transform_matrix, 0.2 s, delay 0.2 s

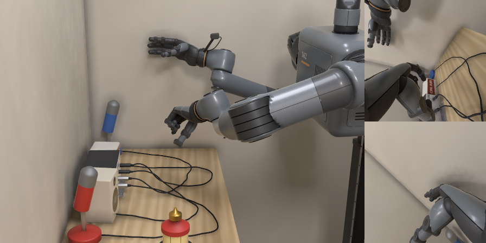R 494 -430 392, 97 24 3, 23 -96 16, 96, tips 17 -13 122, 29 106 124, 6 107 125, -18 107 121. L 481 -213 157, 56 -14 -81, -9 97 -23, 31, tips 17 -14 109, 27 -79 111, 6 -44 75, -13 -41 67. Camera 693 1315 735, -15 -93 -32, -99 16 0
right matrix: -0.072 0.233 0.970 0.494 0.150 -0.959 0.241 -0.430 0.986 0.162 0.034 0.392; gripper: 0.096; thumb: 0.017 -0.013 0.122; index: 0.029 0.106 0.124; middle: 0.006 0.107 0.125; ring: -0.018 0.107 0.121
left matrix: -0.821 -0.087 0.564 0.481 -0.198 0.970 -0.140 -0.213 -0.535 -0.226 -0.814 0.157; gripper: 0.031; thumb: 0.017 -0.014 0.109; index: 0.027 -0.079 0.111; middle: 0.006 -0.044 0.075; ring: -0.013 -0.041 0.067

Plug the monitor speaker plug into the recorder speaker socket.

done
